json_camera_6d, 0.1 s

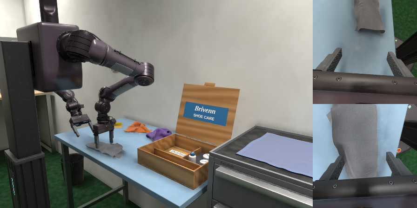R -288 220 1238, 0 98 20, -60 17 -79, 88. L -441 179 1389, 53 78 -34, -69 16 -70, 95. Base. Camera 523, 0 -98 -21
{"right": {"position": [-0.288, 0.220, 1.238], "rotation": [0.804, 0.119, -0.583, -0.595, 0.165, -0.786], "gripper": 0.088}, "left": {"position": [-0.441, 0.179, 1.389], "rotation": [0.493, -0.608, -0.623, -0.692, 0.159, -0.704], "gripper": 0.095}, "base": [0.000, 0.000, 0.000]}

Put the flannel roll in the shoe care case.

{"right": {"position": [-0.286, 0.225, 1.241], "rotation": [0.803, 0.119, -0.584, -0.596, 0.166, -0.786], "gripper": 0.088}, "left": {"position": [-0.441, 0.179, 1.389], "rotation": [0.493, -0.608, -0.623, -0.692, 0.159, -0.704], "gripper": 0.095}, "base": [0.000, 0.000, 0.000]}
